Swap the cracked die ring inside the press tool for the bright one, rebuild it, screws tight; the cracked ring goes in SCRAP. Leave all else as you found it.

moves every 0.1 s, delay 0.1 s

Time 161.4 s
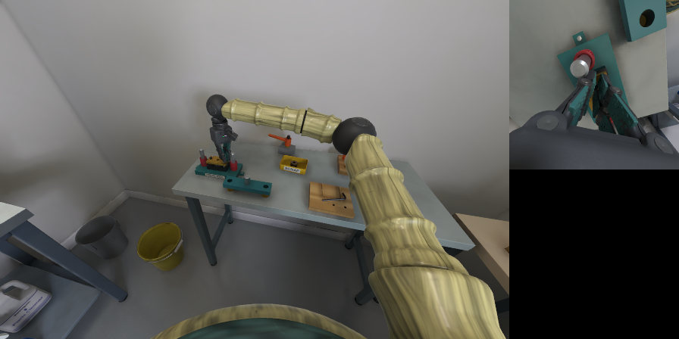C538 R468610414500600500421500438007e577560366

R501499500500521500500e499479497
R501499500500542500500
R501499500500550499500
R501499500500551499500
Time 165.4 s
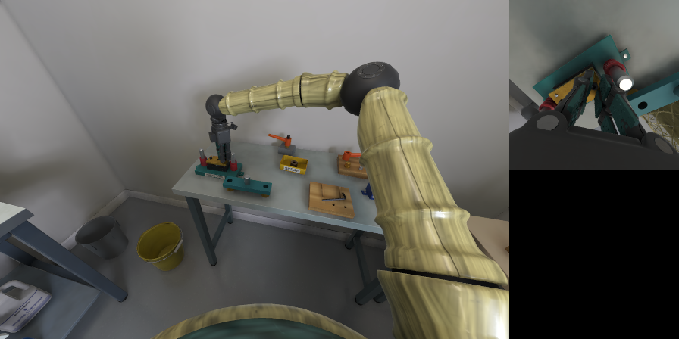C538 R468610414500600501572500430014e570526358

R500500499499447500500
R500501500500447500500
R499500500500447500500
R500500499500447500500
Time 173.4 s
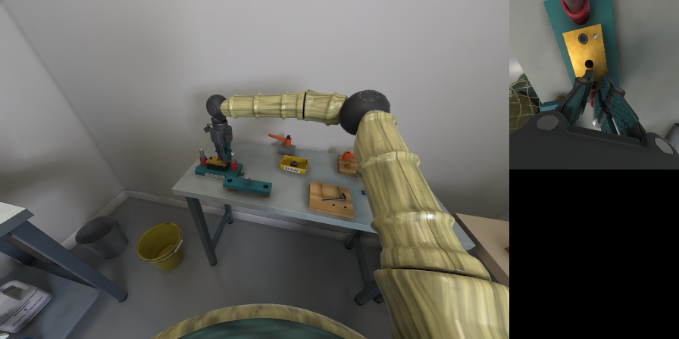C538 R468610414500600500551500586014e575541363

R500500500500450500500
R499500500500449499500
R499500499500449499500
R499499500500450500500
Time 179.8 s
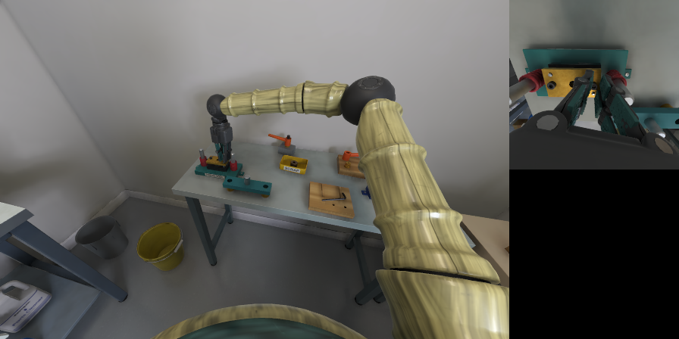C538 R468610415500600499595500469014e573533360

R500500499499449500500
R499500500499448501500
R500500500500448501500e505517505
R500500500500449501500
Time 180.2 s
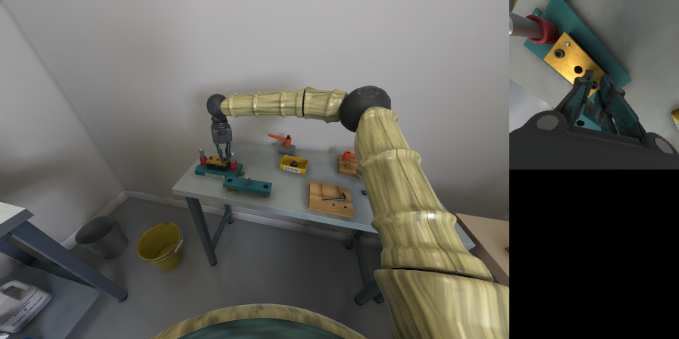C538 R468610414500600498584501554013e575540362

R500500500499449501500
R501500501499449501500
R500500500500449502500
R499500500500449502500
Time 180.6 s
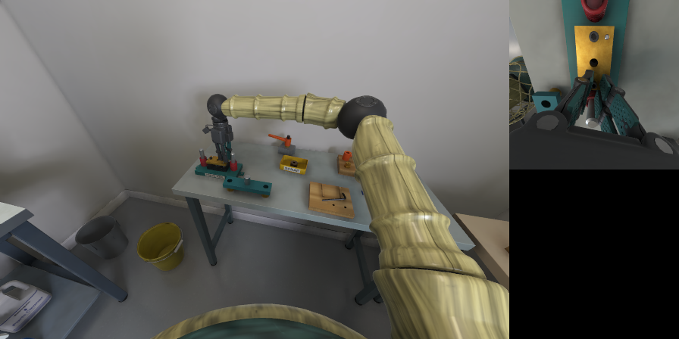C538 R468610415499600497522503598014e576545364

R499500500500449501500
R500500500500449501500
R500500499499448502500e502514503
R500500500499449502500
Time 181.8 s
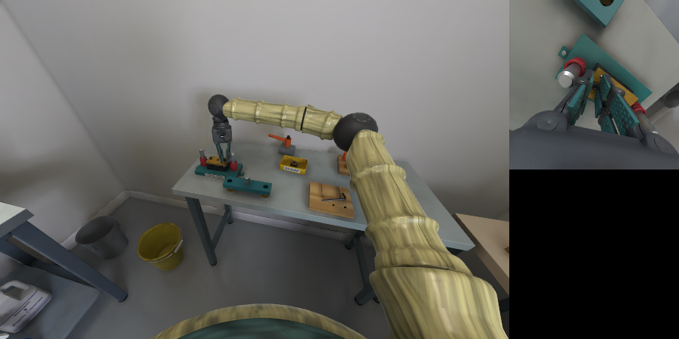C538 R468611415499600495401498485014e577556366

R500500500500500500493
hold
hold
hold
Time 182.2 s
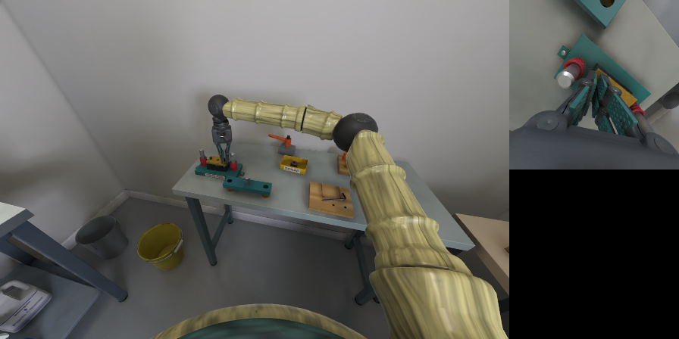C538 R468611415499600495401498485005e577556366

R500499500500504499497
R500499500500522498500e499500500
R500499500500540498500
R501499501500549498500
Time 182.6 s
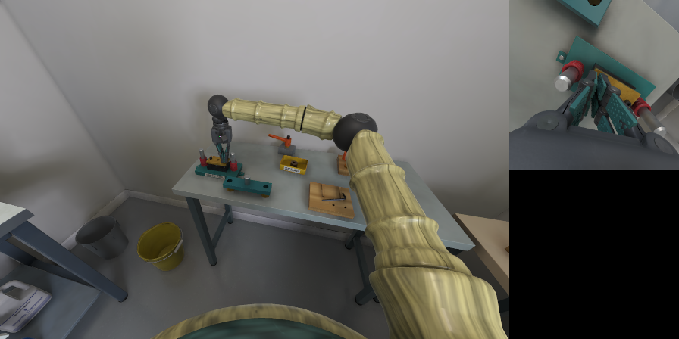C538 R468611414499600495401500517003e576556366

R501499501499550498500
R501499501499550497500
R501499501499550497500
R501499500500551497500
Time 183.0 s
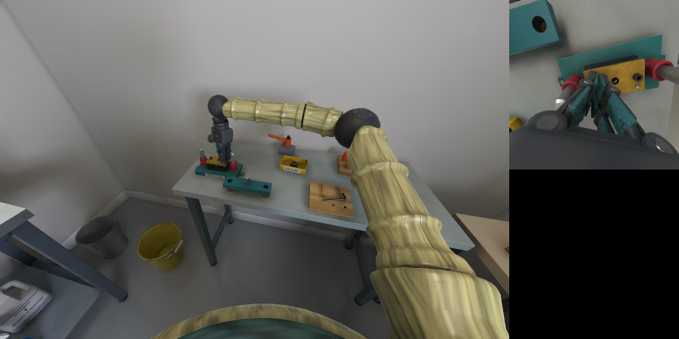C538 R468611415499600495449504586002e576552365

R501499500500551497500
R501499500499550497500e499492498
R500499501499550497500
R500499501499551496500
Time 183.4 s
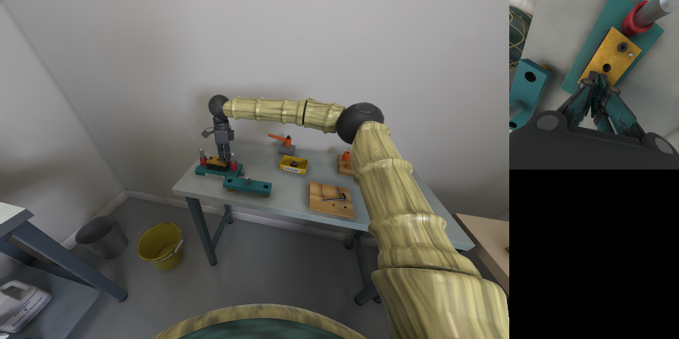C538 R468611415498600495513505599002e576548364

R500499501499551496500
R501499500500550496500
R501499500500550496500
R501499500499551496500e494489498
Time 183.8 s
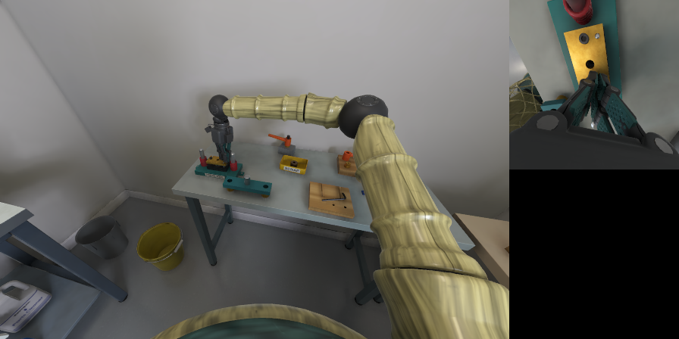C538 R468611415497600496579505562002e576542363

R500499501498552496500
R500499501498552496500
R500499501498553496500
R501499501498545496500
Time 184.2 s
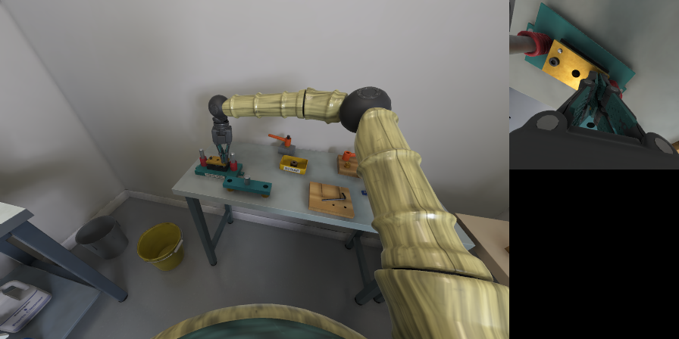C538 R468611415498600496598501479002e574536362

R501499501499524498500
hold
R501499501499502499500
hold
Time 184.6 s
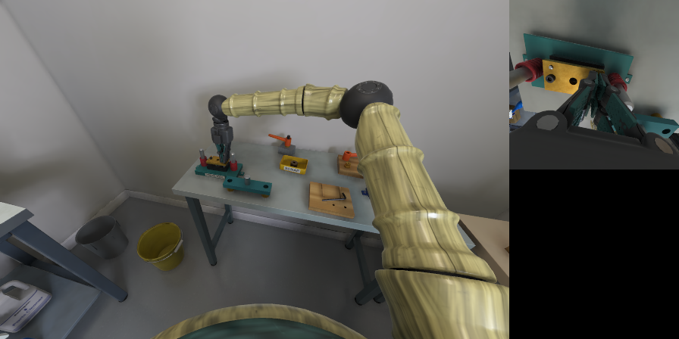C538 R468611415498600496594500467002e573534361

hold
R500499501500514499500
R500499501499528498500
R500499501499533498500
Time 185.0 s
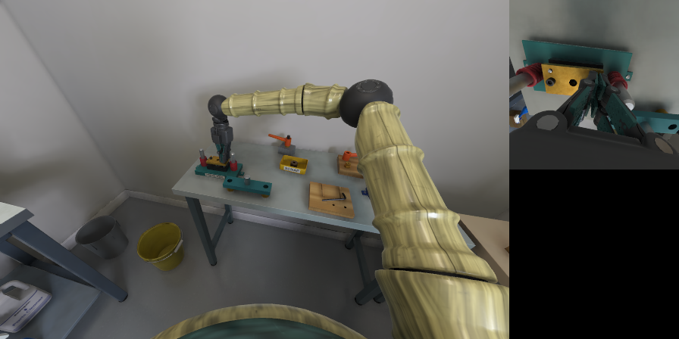C538 R468611415499600495583498445003e572533360

R501499501500531498500
R501499501500521499500
hold
hold
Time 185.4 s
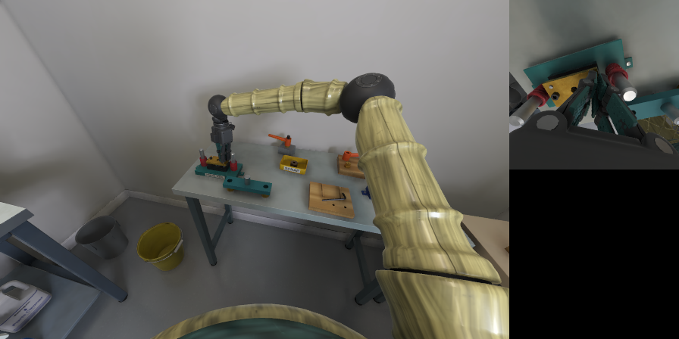C538 R468611415499600495569498427004e571530359

R501499501500495499508
R501499501500488500500
R501499501500484501500
R500499501500482501500
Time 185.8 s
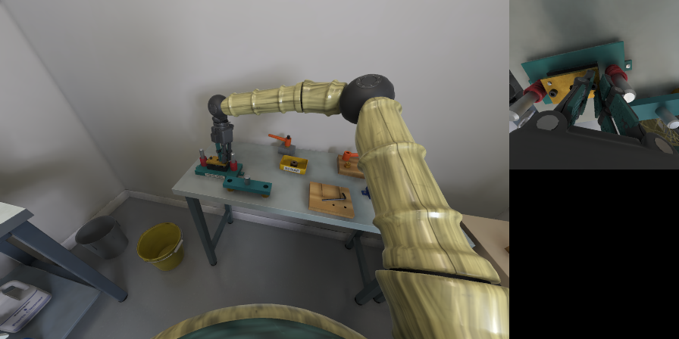C538 R468610415499600495581498442014e571531360

R499498501500484500500
R499497499501486500500
R499497499501487501500
R500497499500490501500e503506502
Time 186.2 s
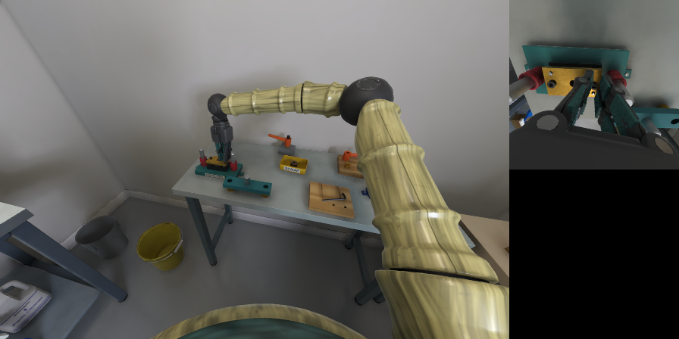C538 R468609415499600496591499459014e572533360

R500495500502501499500
R499493499505511498500
R499493498504509499500
hold
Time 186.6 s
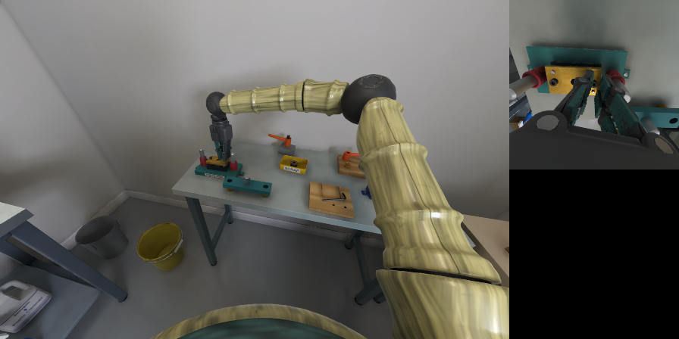C538 R468607415500600500588500452014e572530360

R501501501500501500500
hold
hold
hold
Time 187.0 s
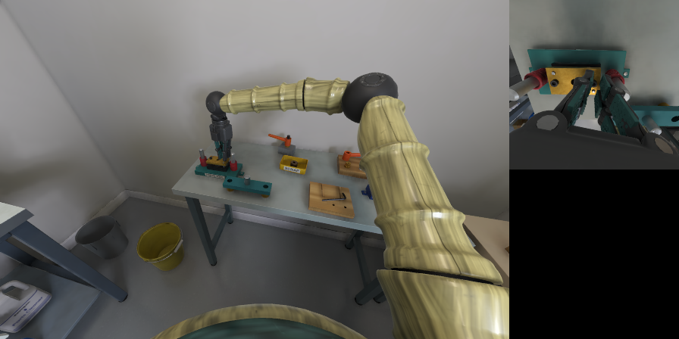C538 R468607415500600500587500452014e572530359

hold
R500500500500478500500
R500498499500456500500
R500498500500449500500
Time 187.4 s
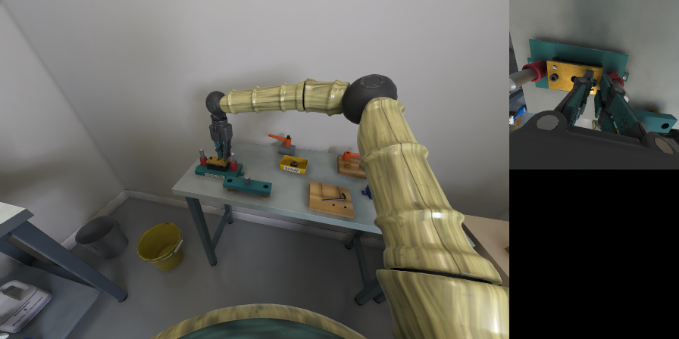C538 R468607414500600500600500492014e573532360

R500497500500450500500
R499492500500462500500
R499483500500477500500
R501475499500484500500
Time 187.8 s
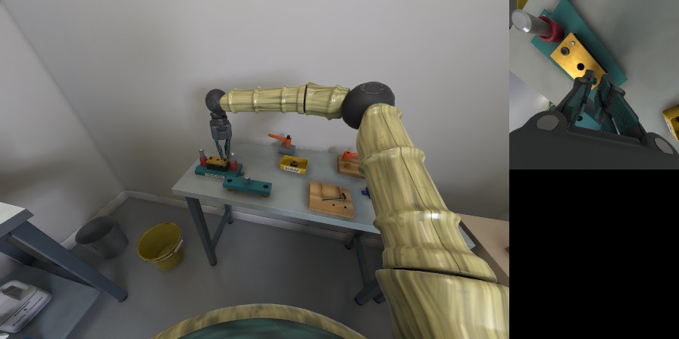C538 R468603414500600500592500539014e574534361

R502470497500484500500
R508475490500483500500
R515485480500482499500
R522494472500481499500
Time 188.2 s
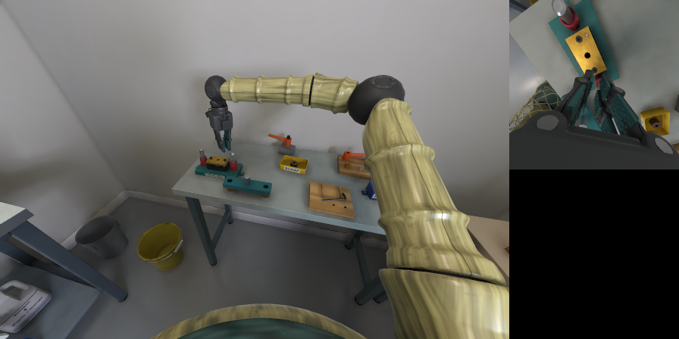C538 R471593410500600501579499562014e580531358

R526499467500482500540e537503493
R528502465499482500540
R528504465499481500540
R527503465499481500540
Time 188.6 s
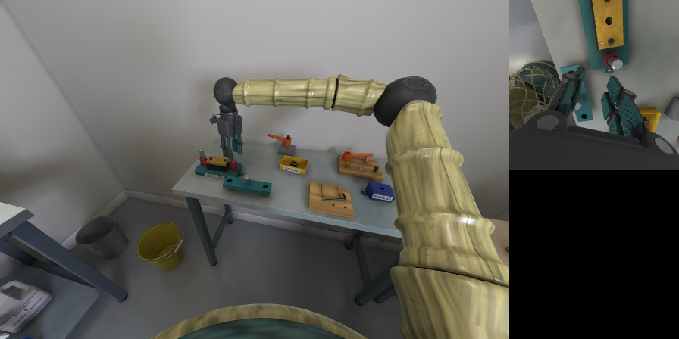C538 R483593395500600501558499582059e596532354

R526503466499482499530
R523508470499482499500
R519513475499482500500
R513517484499485500500
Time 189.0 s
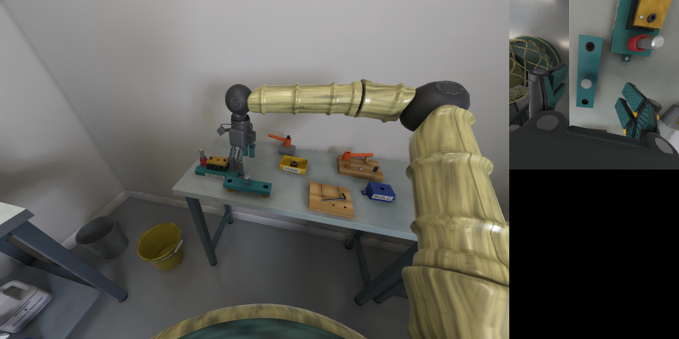C538 R493597382500600501533499594090e609534350

R507518491499489499500
R503513496499494499500
hold
hold
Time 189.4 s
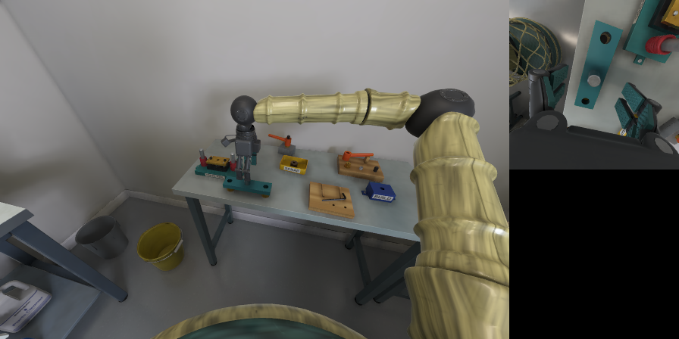C538 R496602380500600500522500597090e611537350

hold
R499509500500500500482e501508502
R499519500
R500526500
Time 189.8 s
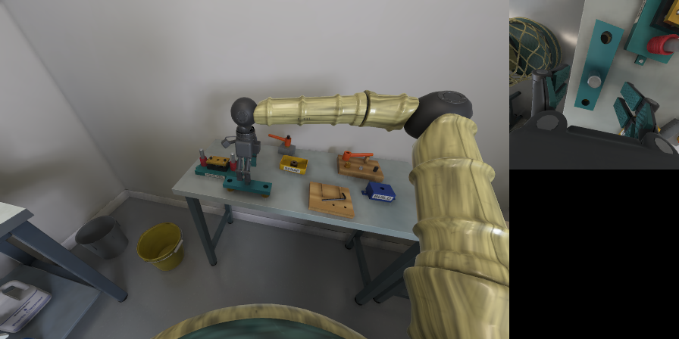C538 R496606380500600500522500597070e611539351

R500527500
R500525499
R500521499
R500517500
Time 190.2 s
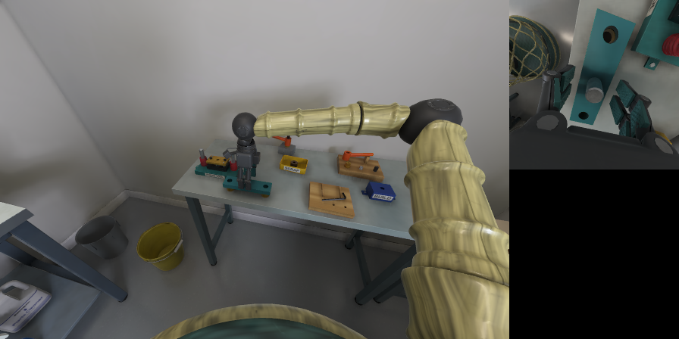C538 R496617380501600500522500597072e611544353

R499514500
R499508499
hold
R500500500
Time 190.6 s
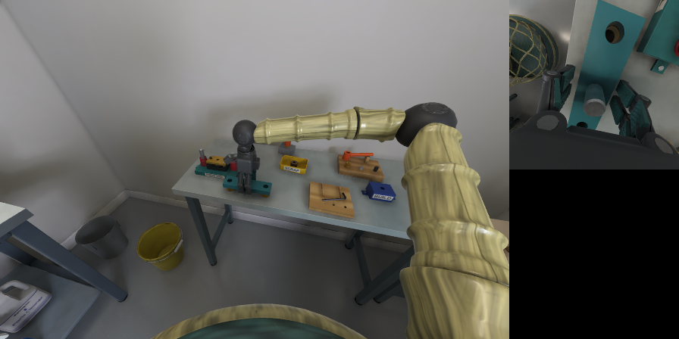C538 R496621380500600500522500597072e611545353

R500500500500501500460
R500500500500501500460
R500500500500500500460
R500500500500500500460
R500500500500500500490
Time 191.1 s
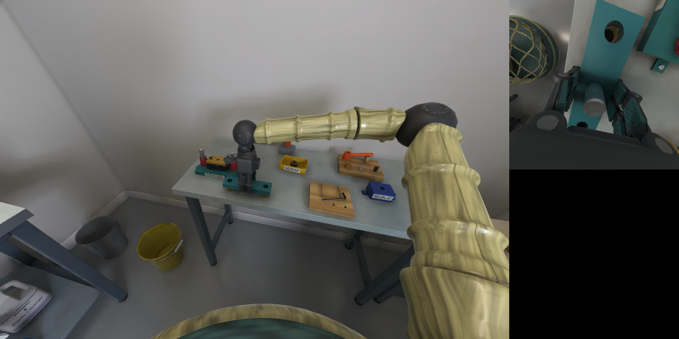C538 R496621380500600500523500597053e611545353

R500500500500500500490
R500500500500500500490
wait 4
R499497500
R500493500
R500490500
R499488499
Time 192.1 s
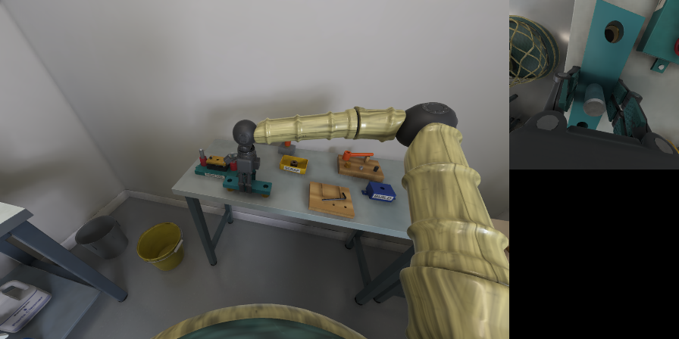C538 R496620379500600500523500597053e611544353

R499488499e502498499
R499485499
R500483500
R500483499
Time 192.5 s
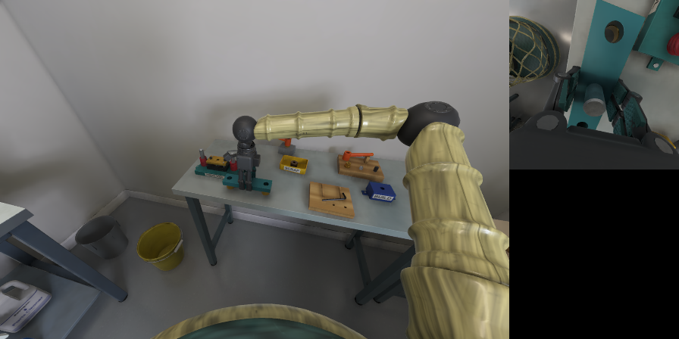C538 R496616379500600500523500597053e611543352

R500485499
R499487500
hold
hold
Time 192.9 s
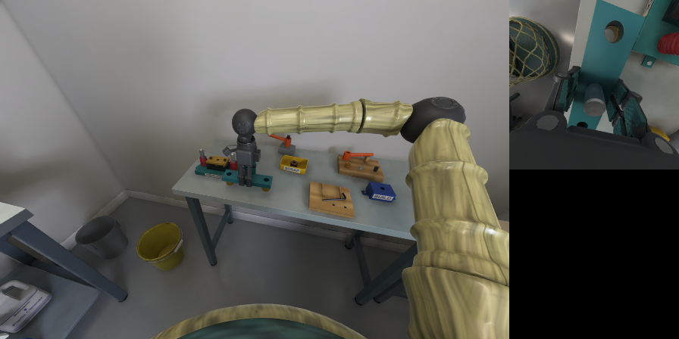C538 R496611380500600500523500597053e611541352

R500497499
hold
hold
hold
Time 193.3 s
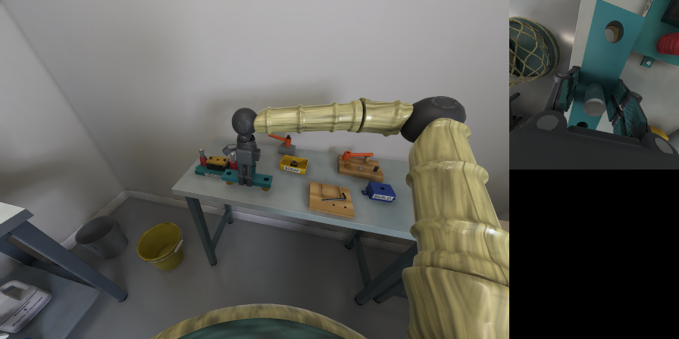C538 R496611379500600500523500597053e611541352

R500490499
R500482499
R499473500
R499466500
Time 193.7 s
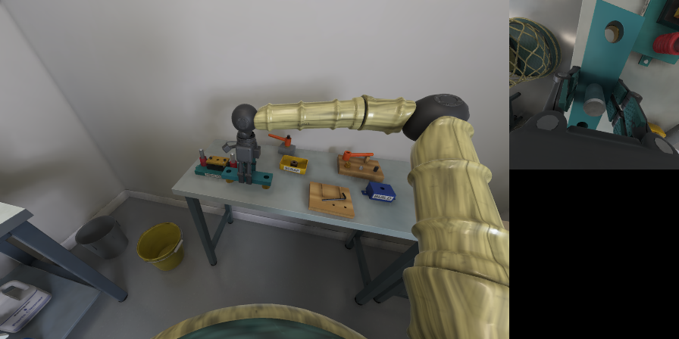C538 R496605379500600500523500597053e611538351

R499459499e500486495
R499458500e499486495
R496461504
R491468508
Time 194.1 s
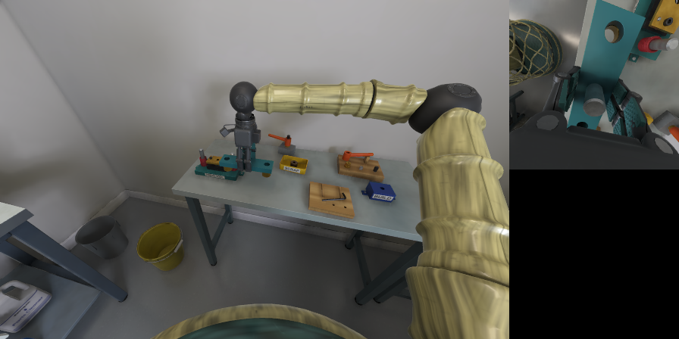C538 R495589380500600500523500597053e610532349

R483478515
R477487522
R470494529
R466496533
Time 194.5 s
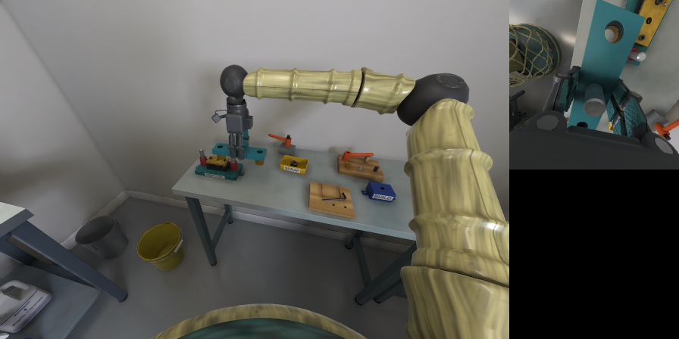C538 R485583390501600499523500597053e599529352

R464497535
R464497535
R465497534
R467497532e459508511
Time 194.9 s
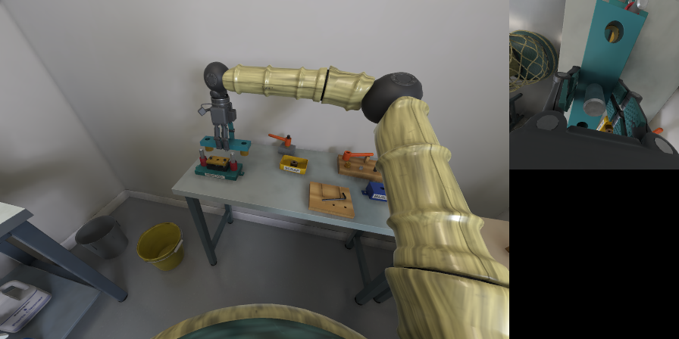C538 R468583407501600499523501597053e579530358

R472498528e465509509
R478500522e472505505
R485503514e481504503
R492506507e491505502
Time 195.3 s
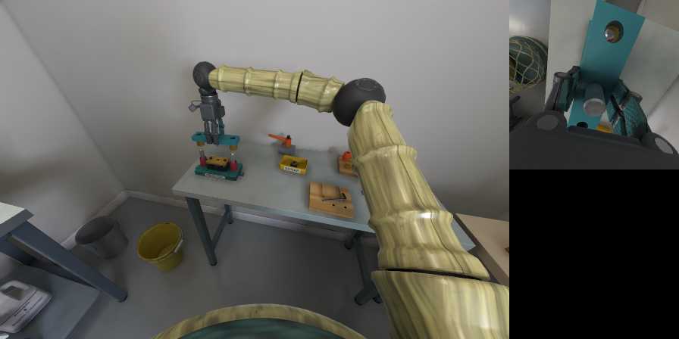C538 R460585415501600499523500597053e566534361

R497508503e497505502
R500507501e501504501
R500502499e501501500
R500498499e500500500
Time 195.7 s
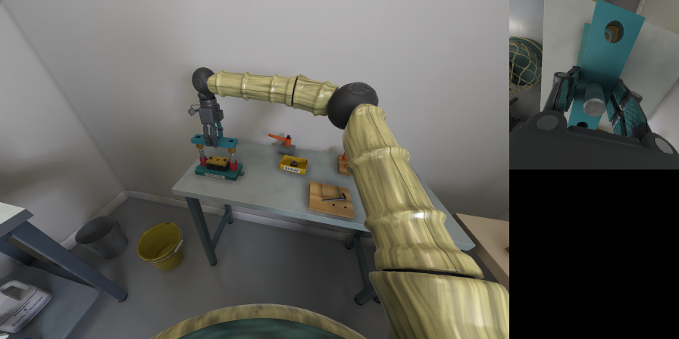C538 R459589416500600500523500597053e565536362

Re500497499
hold
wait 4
R500495499
hold
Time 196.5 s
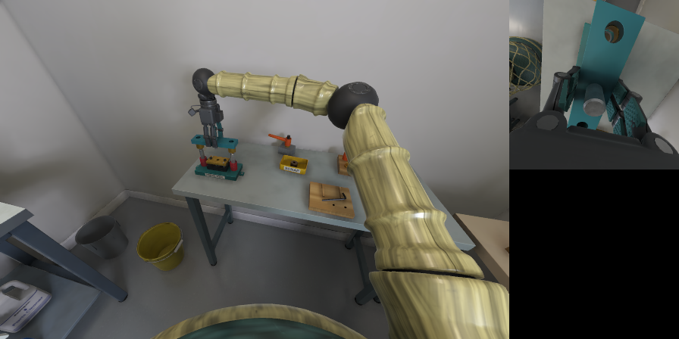C538 R459589416500600500523500597053e565535362

hold
hold
R500499498
R501501498
R501502499
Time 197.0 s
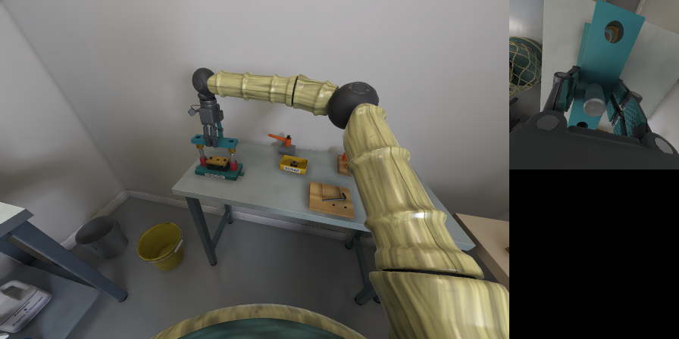C538 R459590416500600500523500597053e566536362

R500502500
R500502499
R500501499
R500502499
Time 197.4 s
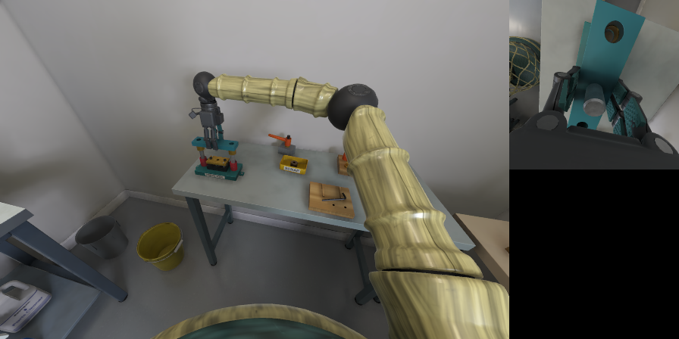C538 R459592416500600500523500597053e566537362

R500503499
hold
R500497499
hold
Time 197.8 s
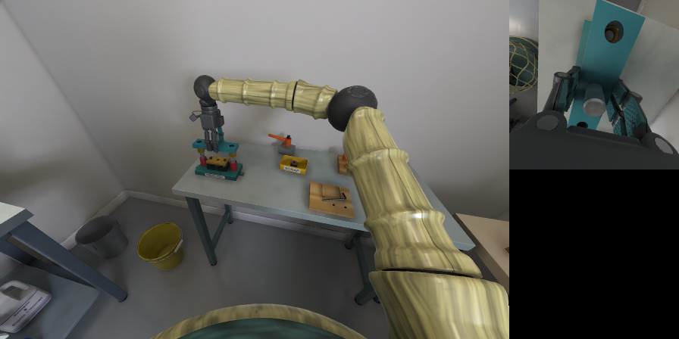C538 R459594416500600500523500597053e566538362

hold
R500501499
R500506499
R500510499
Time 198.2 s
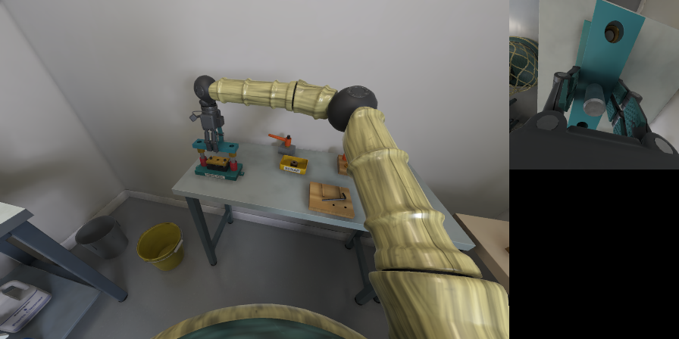C538 R459596416500600500523500597053e566538363

R500510499
R500509499
R500507499
R500505499
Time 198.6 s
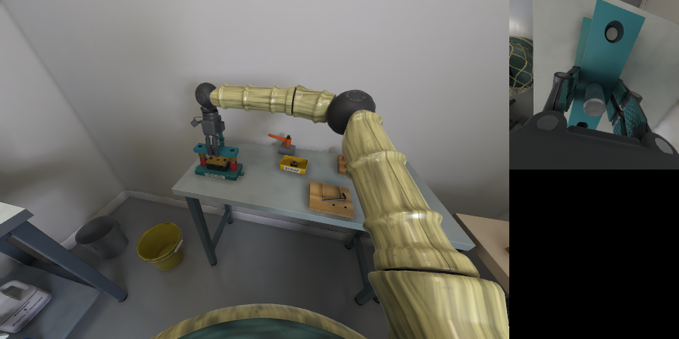C538 R459602416500600500523500597053e567541363

R500502499
R500499499
hold
hold
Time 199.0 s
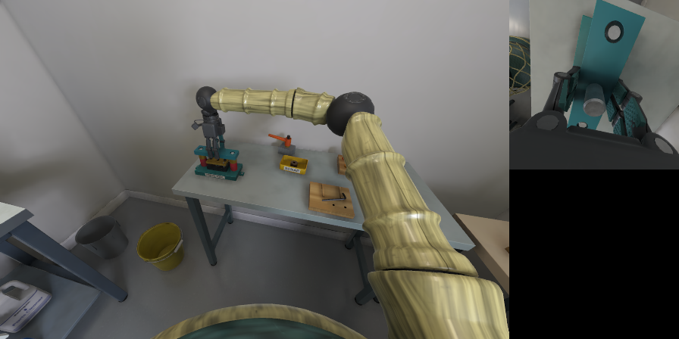C538 R459603416500600500523500597053e567542364

R500501500500500500514
hold
hold
hold
R500496499
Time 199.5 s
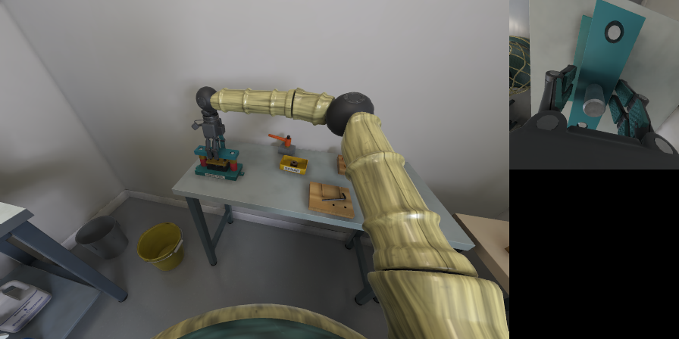C538 R459604416500600500523500597068e567542364

R500486499
R500472500501500501500
R499459500502500501500
R501455496505502503500
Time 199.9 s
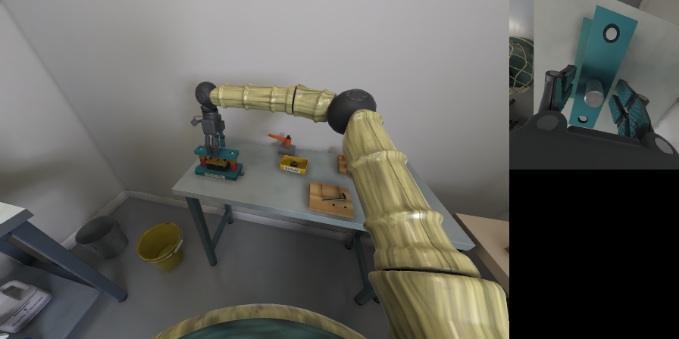C538 R459592416499600502523499597068e567536362

R504457490510504507500
R511464481514505509500
R518471471515505510500e551481483
R520476464514505510540e554485481
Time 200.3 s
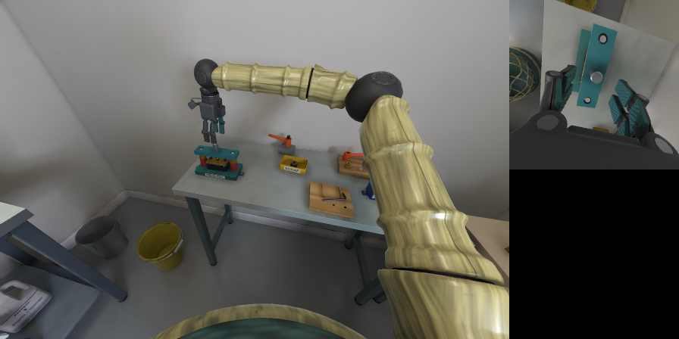C538 R462578410490598518530486594068e583526356

R521480463514505509540e550486479
R519484468512504508540
R513488476508503506529
R507493487504502503500
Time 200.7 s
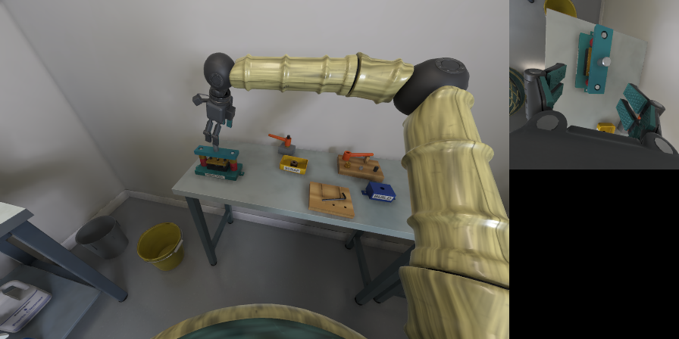C538 R471569395478589540540471587112e601521348

R502499495
hold
hold
hold
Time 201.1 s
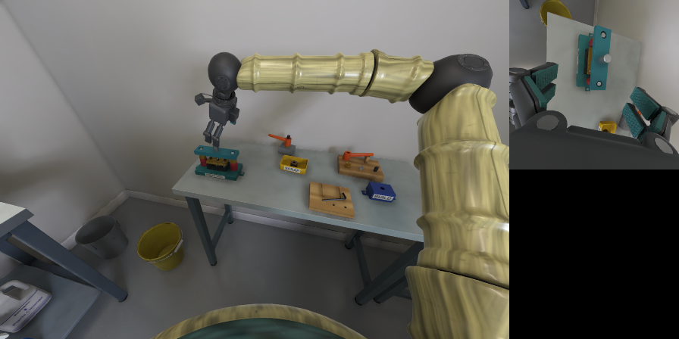C538 R472568393478589541540470587112e602520347

hold
hold
R499500501
hold
R499500500
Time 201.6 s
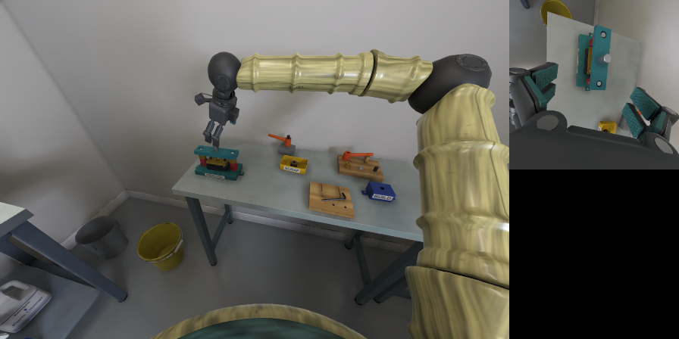C538 R472568393478589540540470587112e602520347

hold
hold
hold
hold
